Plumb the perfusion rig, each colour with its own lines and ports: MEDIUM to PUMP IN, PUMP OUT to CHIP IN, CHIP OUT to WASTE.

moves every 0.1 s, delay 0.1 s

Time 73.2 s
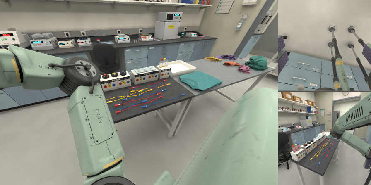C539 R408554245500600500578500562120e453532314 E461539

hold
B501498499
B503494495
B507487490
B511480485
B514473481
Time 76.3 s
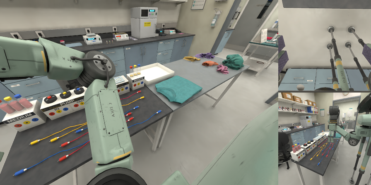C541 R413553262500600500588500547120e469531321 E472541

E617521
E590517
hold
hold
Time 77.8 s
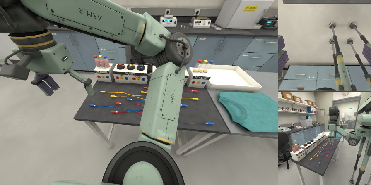C547 R443552303498600495599501489120e524530324 E505547

R491504480487507505500e507504500
R490503477484509506500e509505500
R488502473481510506500e510506500
R486499470479512506500e509507500
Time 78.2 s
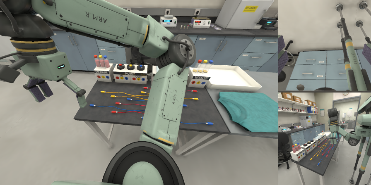C547 R439554294490597477597505478120e527531324 E505547

R484494468476515506500e512507499
R483488468472517505500e514507498
R481482468469519504500e514509499
R479476471466521503500e515510498
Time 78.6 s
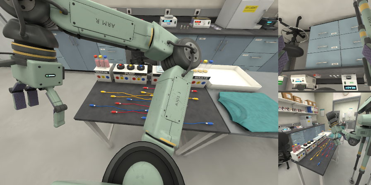C547 R433551281475582449590500456120e531533323 E505547

R477469476462524502500e517512498
R476463485460525500500e519512497
R474457495456527498500e519511496
R473456507454528496500e520512495
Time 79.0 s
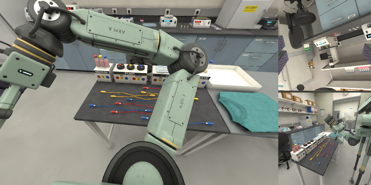C547 R423537272452548426571471436120e537536322 E505547

R472455521450530493500e521514495
R474458536448530492500e520515495
R476466550446529491500e520515494
R478476561444529489500e519515494
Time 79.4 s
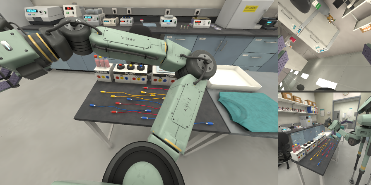C547 R412520282424503435540423451120e545540320 E505547

R482490568443528488500
R487504573442527487500
R492519575441526486500
R497534574442526486500
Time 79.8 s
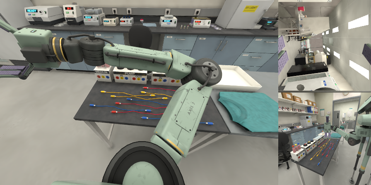C547 R405517310405481476515402515120e551546318 E505547

R502543568446526487500
R506545560456526487500e504512501
R508537550469525487500e499504502
R509527543479524485500e494496504
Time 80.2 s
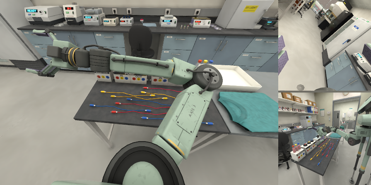C547 R406534337402498520516431571120e555552317 E505547

R511517536488522484500e490491505
R514513530492520483500e488488505
R518515526491519483500e487489505
R522519523488519483500e488488504
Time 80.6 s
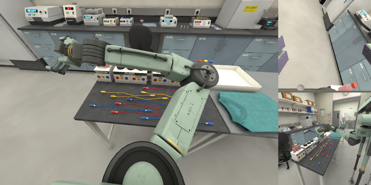C547 R411542351415524546524440576120e552550319 E505547

R527527521485520483500e489488503
R533533519482521483500e491489502
R537537515480522484500e493490501
R540537511479523485500e494489500
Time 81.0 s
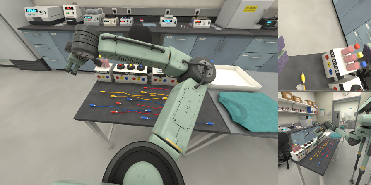C547 R423553359439554558533452581120e548546320 E505547

R541534506481522486500e495489499
R541529502482521486500e496490499
R539524499484520487500e495491499
R537519496486518488500e495491499
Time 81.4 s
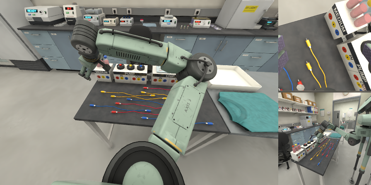C547 R440567361469578554550465579120e546543320 E505547

R533515494489516489500e496492499
R529511494490514490500e497493499
R524508494492511491500e495495500
R520505494493509492500e496495500
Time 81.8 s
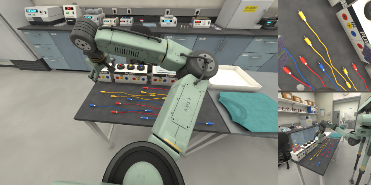C547 R453572359492589545562469572120e545540320 E505547

R515503495495507494500e497496500
R510502496497505496500e498497500
R506502498498503497500
hold
